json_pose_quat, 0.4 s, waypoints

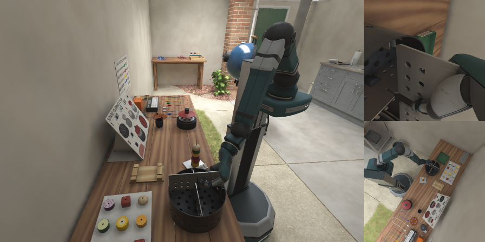R 230 -599 996, -37 -72 -58, 93 -34 -16, 0, tips 15 40 125, 24 55 125, 7 51 125. Base. Camera 578 -878 1488, -77 41 -48, 46 89 2
{"arm": {"position": [0.230, -0.599, 0.996], "rotation": [0.198, 0.709, 0.538, -0.411], "gripper": 0.000, "thumb": [0.015, 0.040, 0.125], "index": [0.024, 0.055, 0.125], "middle": [0.007, 0.051, 0.125]}, "base": [0.000, 0.000, 0.000]}

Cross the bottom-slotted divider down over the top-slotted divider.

{"arm": {"position": [0.230, -0.599, 0.980], "rotation": [0.199, 0.708, 0.538, -0.412], "thumb": [0.011, 0.053, 0.120], "index": [0.023, 0.050, 0.123], "middle": [0.006, 0.044, 0.121]}}
